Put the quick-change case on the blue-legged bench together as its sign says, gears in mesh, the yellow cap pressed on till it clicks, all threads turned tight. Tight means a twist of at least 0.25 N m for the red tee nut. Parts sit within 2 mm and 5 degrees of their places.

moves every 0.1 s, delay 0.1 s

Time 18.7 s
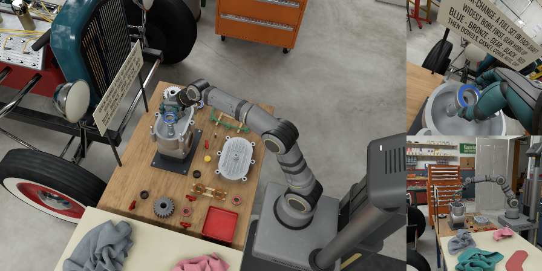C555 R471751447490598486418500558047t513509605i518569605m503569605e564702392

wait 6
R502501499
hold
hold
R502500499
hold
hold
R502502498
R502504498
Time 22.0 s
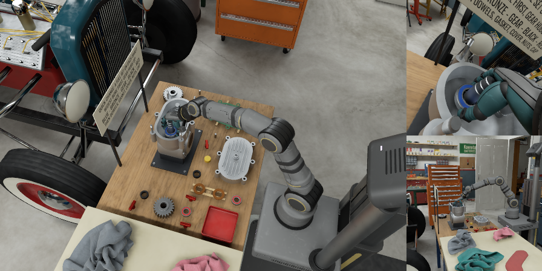C555 R471773447490598486419500558051t513507605i518571605m503570605e561704394

Rt500496500i500504500m500505500
Rm500503500
Ri500501500m500501500
R502496500501500500500t499500500
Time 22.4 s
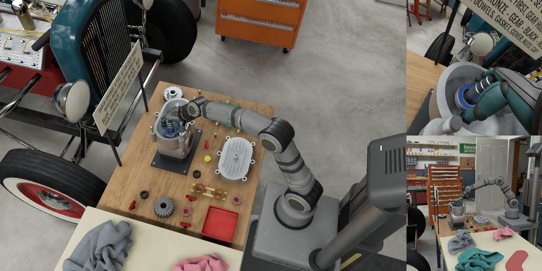C555 R471773447490598486419500558058t513503605i518574605m503574605e561704394

R502491499501500499500t500501500
R501490499504500497500
R501492498506500495500t500501500
R500495497508500494500t500501500
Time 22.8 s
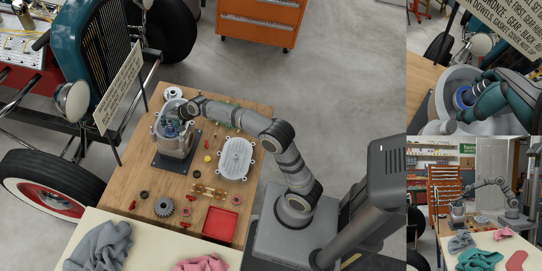C555 R471770447492599488419500558057t513504605i518574605m503574605e561703393

R500496497509500493500
R500496498508500494500
R501498499506500496500
R502499499504500498500
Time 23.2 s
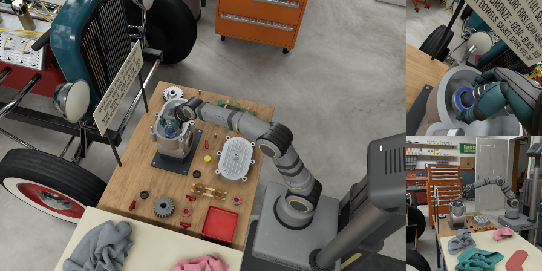C555 R470768446499600498419500558057t513504605i518574605m503574605e559703390

R502500499
hold
Rt500502500i500498500m500497500
Rt500508500i500492500m500492500
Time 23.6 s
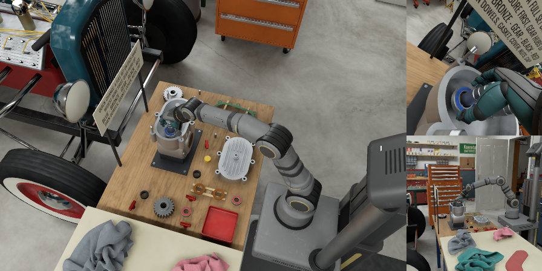C555 R470768446500600500419500558057t513504605i518574605m503574605e559703389

Rt500512500i500488500m500488500
Rt500502500i500496500m500496500
Rt500507500i500496500m500498500
Rt500500499i500498500m500498500
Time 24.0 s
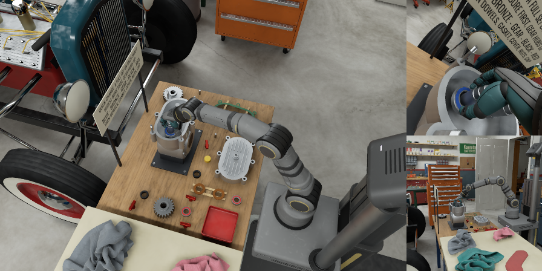C555 R470768446500600500419500558040t513512605i518565605m503565605e559703389

Rt500504500i500496500m500496500
Rt500503500m500499500
Rt501514498i500491498m500496499
Rt500501500i500499500m500500501
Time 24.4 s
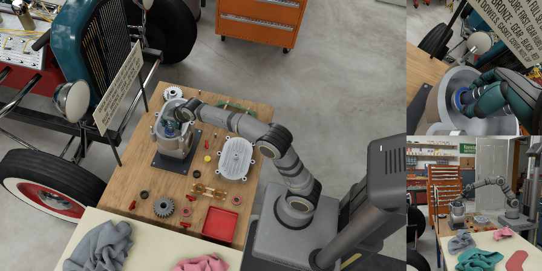C555 R470768446500600500419500558034t513516605i518561605m503563605e559703389

R502501500t500499500i500501500m500499500
R502505500
R502510500
R502515500i500501500
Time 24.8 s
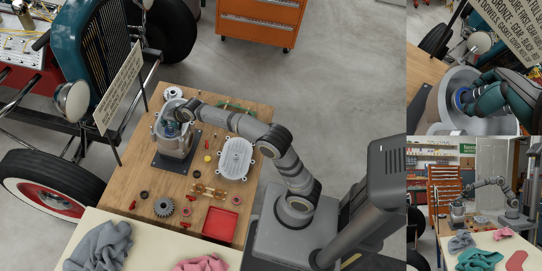C555 R470769446500600500419500558031t513517604i518561605m503561605e559703389

R502517500
R502521499m500501501
R502522499
R502521499
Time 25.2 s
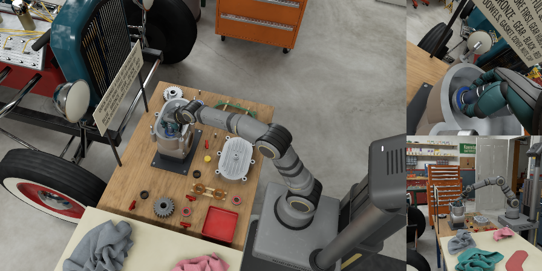C555 R470771447499600501419498558032t513516604i518560605m503561604e558704389

Ri500502501m500502502
Rt500501501
hold
Ri500503501
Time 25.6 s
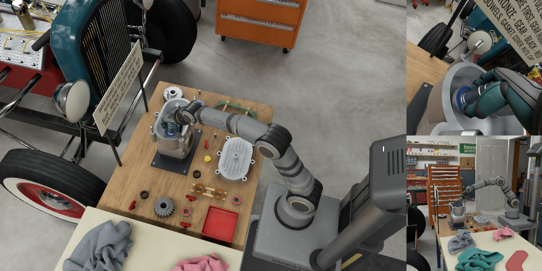C555 R470772447499600501419498558031t512517604i517560605m503561605e558704389

hold
Rm500503501
Ri501503500
R502514499
R502508499i501504500
R502498499t501500500
R502483499m501503501
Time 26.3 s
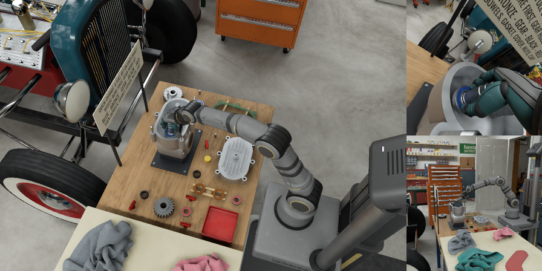C555 R470772446500600500419500558032t512517605i518562605m503561605e558704389

R502467499
R503452499i500499500m501500500
R503448499t500494500i499503500m500504499
R503450500t500488500i499509500m499509499
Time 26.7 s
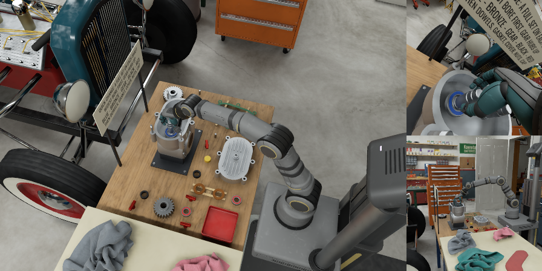C555 R470761446500600500419500558034t513517605i518564605m504564606e560703388

R502457500t500483500i500515500m499515500
R502468500i500512500
R502480499
hold
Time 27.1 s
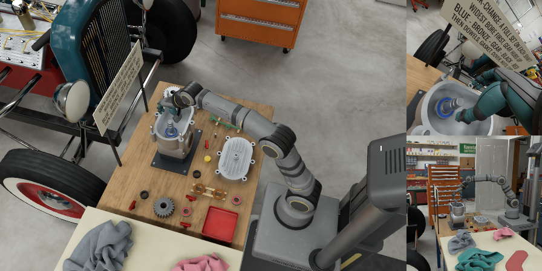C555 R470747446500600500419500558064t513502605i518578606m503578606e561702388

hold
R502500500
hold
hold
B500499500
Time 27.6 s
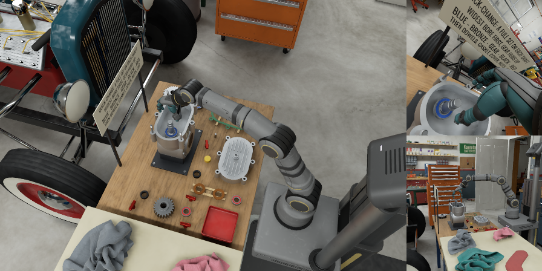C555 R470745446500600500419500558067t513500605i518579605m503579606e561702388

B500494500
B500484500
B500471500
B500458501
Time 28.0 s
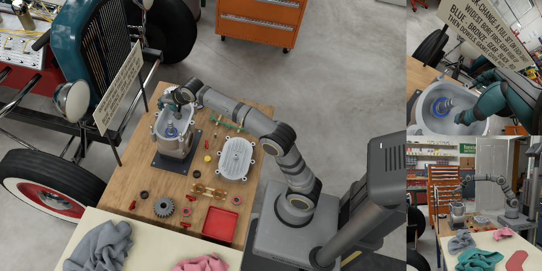C555 R471745450500600501419500558067t513499605i518579605m503579606e562702391

B500448501
B500441501
B500435500
B500431501
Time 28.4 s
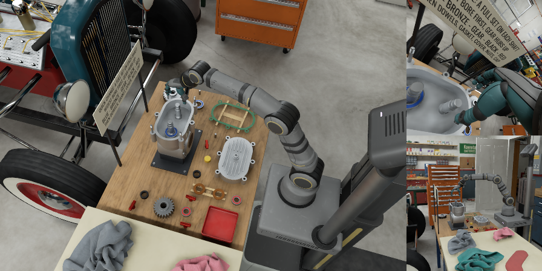C555 R477745471500600500418500558067t513499605i518579605m503579606e567702409

B500430501
B500432501
B500436501
B500441501
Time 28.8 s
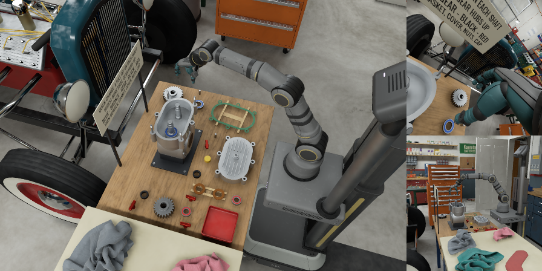C555 R485746498500600500418500558067t513499605i518579605m503579606e573703437

B500449500
B500459500
B500471500
B500483501
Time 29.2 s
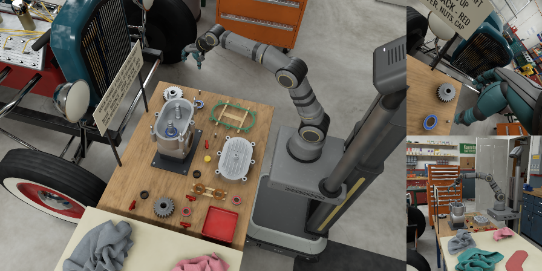C555 R490746517500600500418500558067t513499605i518579605m503579606e579703457

hold
hold
hold
hold
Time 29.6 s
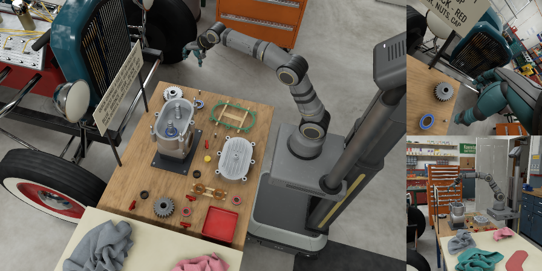C555 R490746519500600500418500557067t513499605i518579605m503579606e580703461

hold
hold
hold
R502507498500499500500
R503514499500497500500
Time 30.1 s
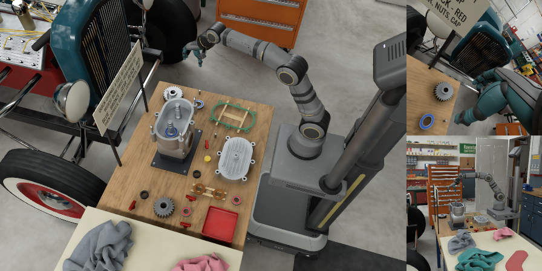C555 R490746519500600500418500558067t513499605i518579605m503579606e580703461

R504527499500494500500
R505538500500491500500
R506550501500489500500
R506558501500487500500
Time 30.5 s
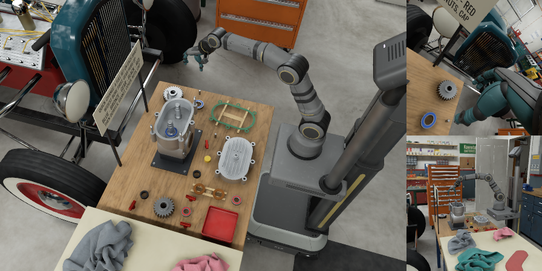C555 R491755519500600500414500551067t513499605i518579605m503579606e581702462

R507563501500486500500
R507565500500485500500
R507566500500485500500
R507566500500486501500
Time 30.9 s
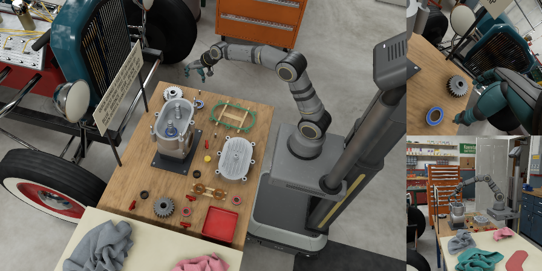C555 R493776520500600500407500537067t513499605i518579605m503579606e581704467

R507566500500486501500
R507564500500486501500
R506559500501487500500
R505552500501488500500
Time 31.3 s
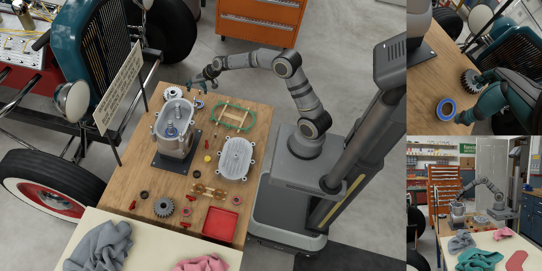C555 R495798521500600500402500521067t513499605i518579605m503579606e579711478

R503540499500491500500
R502528500500493500500
R502515499
hold
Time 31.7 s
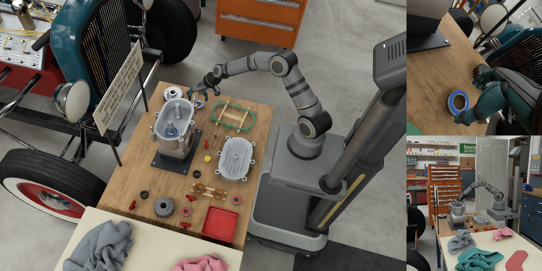C555 R496811521500600500401500510067t513499605i518579605m503579606e579719486

hold
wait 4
R500499498
hold
hold
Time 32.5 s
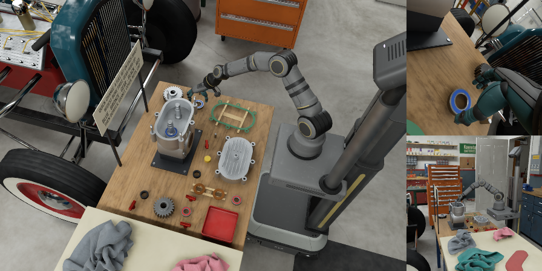C555 R496812521500600500400500510067t513499605i518579605m503579606e579720487

hold
R501504499
R501509499
R502515499
R502518499
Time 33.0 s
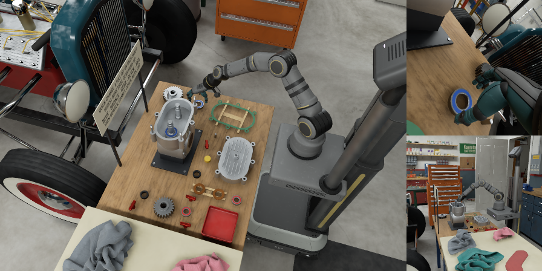C555 R496814521500600500400500510067t513499605i518579605m503579606e579720488

R502517499
R501515499t500503500i500498500m500498500
R501509499t500505500i500496500m500496500
R501505499i500496500m500496500
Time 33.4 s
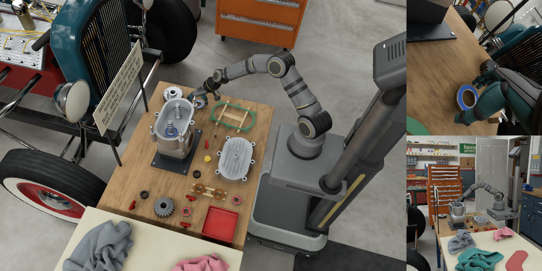C555 R496819521500600500400500510065t513501605i518578605m503578606e578724490

Rt500505500i500496500m500495500
Rt500505500i500496500m500495500
R501500498i500495500m500495500
Rt499504500i500495500m500495500
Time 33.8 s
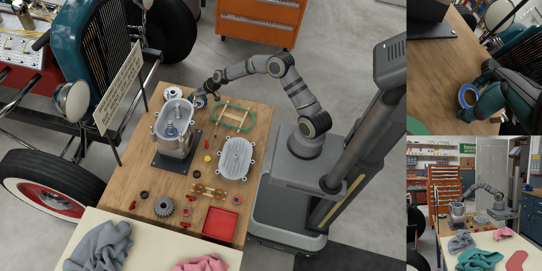C555 R496820521500600500400500510054t513506605i518573605m503572606e578724490

Rt499499500i500495500m500495500
Rt499500500i500499500m500499500
R501500499t501511500i500494500m500497499
R501499499t502524497i500489499m500495498
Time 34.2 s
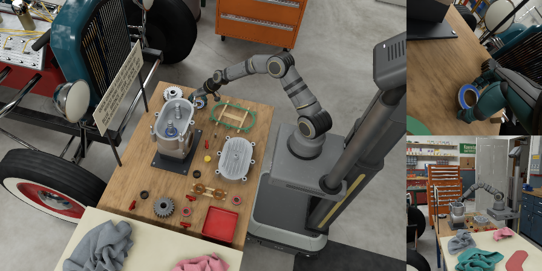C555 R496820521500600500400500510051t512506605i518570605m503569606e578724490

R501494499t503530495i500484498m500492498
R500486498t502528494i499483497m500491498
R500473496t502528494i499481497m500488498
R499461493500499501500
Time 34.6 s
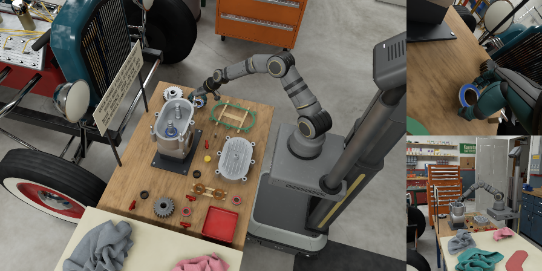C555 R496816521500600500400500510047t513510605i518569605m503569605e578722489

R497450486500497501500
R495444478500496500500m501489498
R494441473500495500500
R493440471500495500500
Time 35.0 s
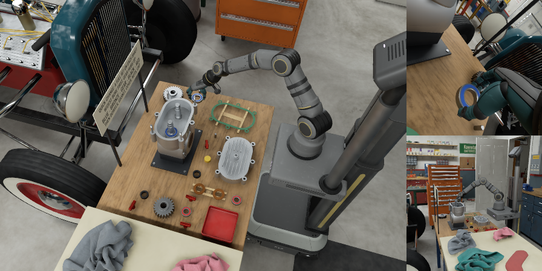C555 R495801516500600500400500506047t513510605i518569605m503569605e580715484

R493440472500495500500
R493440471500494500500
R492440470500494500500
R491441469500493500500
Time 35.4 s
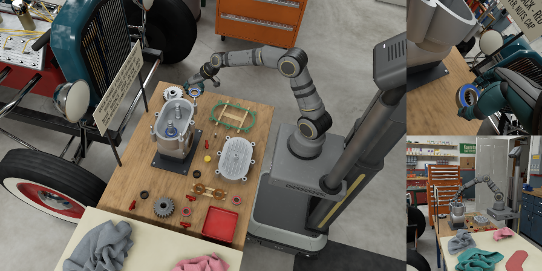C555 R492781507500600500400500500047t513510605i518569606m503569605e583706474

R489443467500493500500
R487446464500493500500
R485450460500493500500
R484454455500492500500
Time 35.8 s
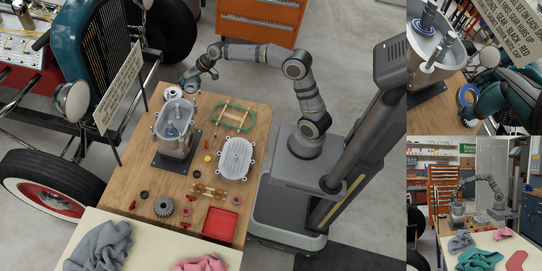C555 R488762496500600500400500492047t513510605i518569606m503569605e585702467

R481461450500491500500
R479469447500491500500
R479483448500492500500
R481495453500493500500
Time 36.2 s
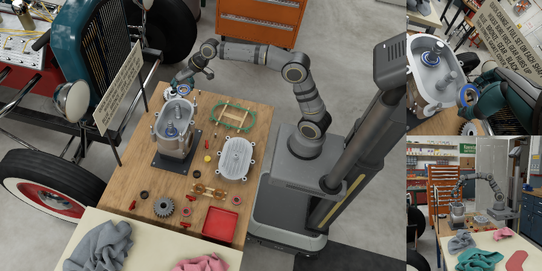C555 R481749478500600501402500481047t513510605i518569606m503569605e582702462

R485504464500494500500
R490509475499495500500
R495508486
hold
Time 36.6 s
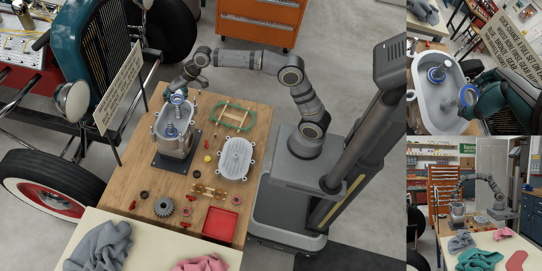C555 R476751468500600500403500475047t513510605i518569606m503569605e579703461

hold
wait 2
R503502499501500500500
R503505499
R503508499
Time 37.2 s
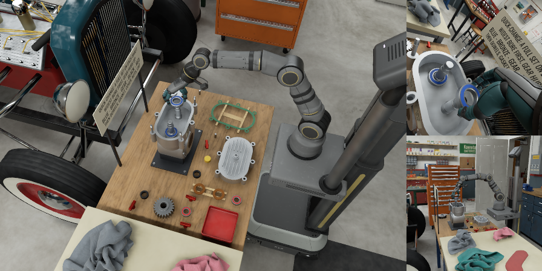C555 R476751468500600500403500475047t513510605i518569606m503569605e579703461

R502512499
R502515499
R502520499
R501526499
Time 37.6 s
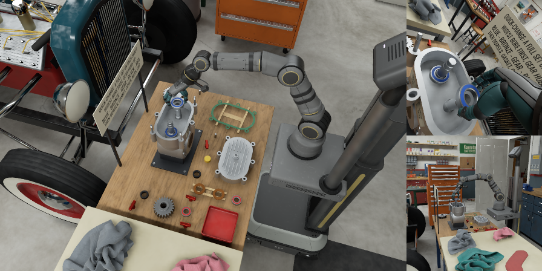C555 R477755468500600500403500475047t513510605i518569606m503569605e579703461

R501531499
R501533498
R501533498
R501528498
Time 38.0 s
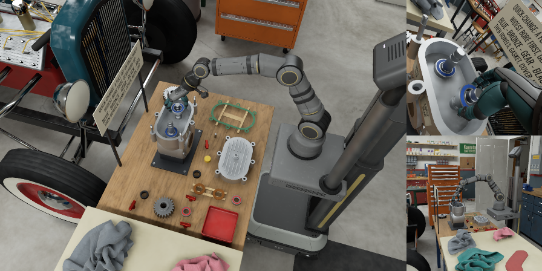C555 R477764468500600500403500475047t513510605i518569606m503569605e578704462

R501521499
R501512499
hold
hold
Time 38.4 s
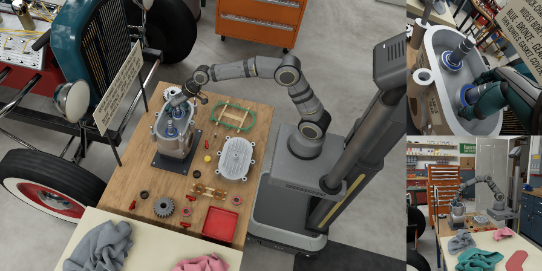C555 R477772468500600500403500475047t513510605i518569605m503569605e577705463

hold
Rt500515498i499490499m501494499
Rt500501500i500500501m500499500
Rt500499500i500501500m500501500
Rt500499500i500502500m500502500
Rt500499500i500502500m500502500
Rt500498500i500503500m500503500
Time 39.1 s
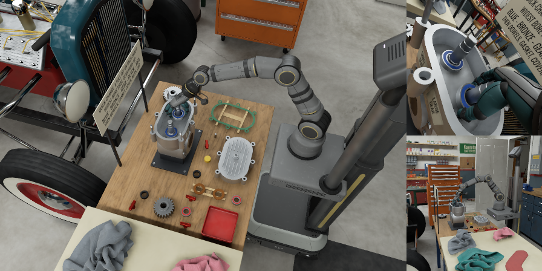C555 R477773468500600500403500475051t513507605i518571606m503571605e577705463

Rt500496500i500504500m500504500
Rt500497500i500501500m500502500
R501498498t500499500
R501494498
R501489498
